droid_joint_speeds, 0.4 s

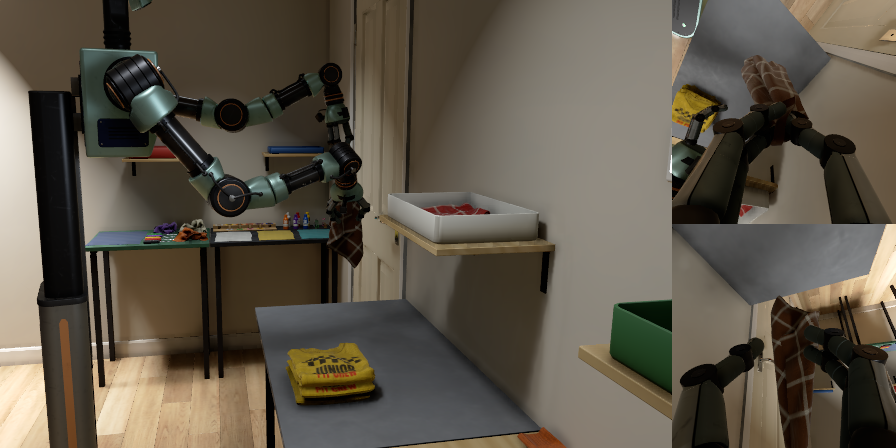R joints 32 -1 78 35 -87 -146, 652 -95 1126, 31 59 -75, -88 47 0, 40, tips 0 -29 145, 12 28 146, -12 28 146. L joints 71 -17 46 -5 -107 -141, 702 56 1302, 19 -6 -98, 89 43 14, 0, tips 0 4 145, 12 -6 148, -12 -4 147. Torso joints 930. Base. Camera -34 -1642 1413, 38 91 -18, 92 -38 1

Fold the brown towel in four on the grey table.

[0.00, 0.00, 0.00, 0.00, 0.00, 0.00, 0.68, 0.000, 0.000, 0.000, 0.000, 0.000, 0.000, 0.000, 0.000, 0.000, 0.00, 0.00, 0.00, 0.00, 0.00, 0.00, 1.00, 0.000, 0.000, 0.000, 0.000, 0.000, 0.000, 0.000, 0.000, 0.000, 0.000, 0.000, 0.000, 0.000]
